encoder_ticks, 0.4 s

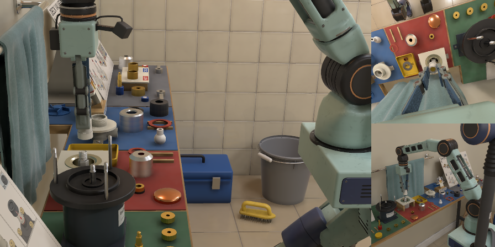R joints -8 31 3 75 -2 74 10, 579 97 152, -1 0 -100, -1 100 0, 24. Torso joints 218. Base. Camera 466 1103 521, -7 -93 -36, -100 7 3
1957,2405,2083,2905,2029,2892,2165,24,218,0,0,2048

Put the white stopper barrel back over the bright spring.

1956,2419,2083,2916,2030,2861,2166,0,218,0,0,2048
